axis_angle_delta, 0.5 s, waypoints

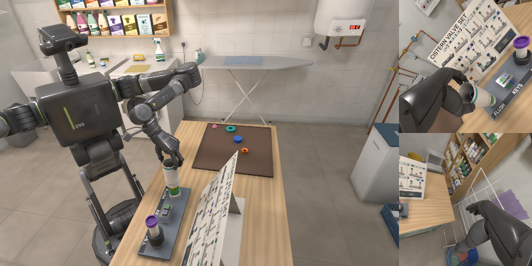R 544 -270 1319, 0 0 -100, 100 0 0, 96, tips 15 -12 123, 21 106 124, 4 106 125, -13 107 122, -28 104 102. L 450 183 1055, -3 4 -100, -91 -42 1, 50, tips 15 -13 124, 24 -78 125, 6 -78 125, -10 -43 56, -22 -42 51. Base. Camera 1071 -82 1654, -68 46 -57, 59 80 -6

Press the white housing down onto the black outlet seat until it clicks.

right position: 0.0 0.0 0.0; rotation: -0.97 0.06 0.25 0.1
left position: 0.0 0.1 -6.0; rotation: -0.53 -0.79 0.32 0.1; gripper: 3.5; thumb: 0.4 -4.2 -1.2; index: -0.2 2.3 -0.5; middle: 0.0 2.1 -0.6; ring: 0.0 0.0 0.0; little: 0.0 0.0 0.0
base: 0.0 0.0 0.0
